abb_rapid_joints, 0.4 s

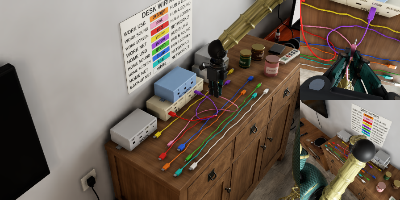R joints 148 10 36 116 -35 -48 56, 609 -5 119, 0 0 -100, -5 -100 0, 10. Torso joints 560. Camera -136 1241 1211, 54 -57 -62, -76 -65 -6
MoveAbsJ [148.3,10.0,35.6,115.9,-35.4,-47.9,56.3], vmax, fine, tool0;
g_MoveTo 9.8;
Set_torso [559.6];

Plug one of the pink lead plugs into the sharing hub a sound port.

MoveAbsJ [139.1,3.0,37.6,104.7,-35.6,-47.6,54.7], vmax, fine, tool0;
g_MoveTo 0.0;
Set_torso [558.7];
